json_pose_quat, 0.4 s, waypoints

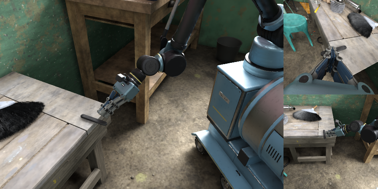R 198 817 600, -23 79 -57, 96 28 -1, 0. Camera -454 874 1195, 74 -24 -62, -31 -95 0
{"arm": {"position": [0.198, 0.817, 0.600], "rotation": [0.372, -0.534, -0.707, -0.277], "gripper": 0.000}}

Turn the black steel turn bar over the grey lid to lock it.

{"arm": {"position": [0.180, 0.838, 0.593], "rotation": [0.371, -0.534, -0.708, -0.277]}}
